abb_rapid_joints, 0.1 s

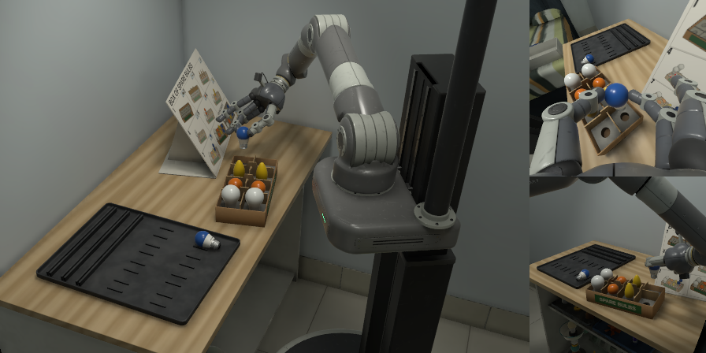R joints 87 69 2 62 2 118 -79, 285 -525 174, 63 61 -47, 59 -78 -22, 38, tips 0 -33 176, 30 94 176, 0 28 178, -30 96 176. Torso joints 809. Base. Camera 455 1196 1160, -11 -82 -56, -99 12 3
MoveAbsJ [86.9,69.3,1.8,62.2,1.6,118.3,-79.3], vmax, fine, tool0;
g_MoveTo 37.8;
Set_thumb [0.0,-33.3,175.7];
Set_index [30.3,94.3,176.2];
Set_middle [0.0,27.8,177.7];
Set_ring [-30.3,95.7,176.2];
Set_torso [809.0];
Set_base [0.0,0.0,0.0];

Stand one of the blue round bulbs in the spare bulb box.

MoveAbsJ [87.1,69.7,2.0,62.1,1.6,118.5,-79.6], vmax, fine, tool0;
g_MoveTo 23.1;
Set_thumb [0.0,-25.3,173.7];
Set_index [30.3,94.2,176.8];
Set_middle [0.0,15.8,174.4];
Set_ring [-30.3,96.3,175.8];
Set_base [0.0,-0.1,0.0];
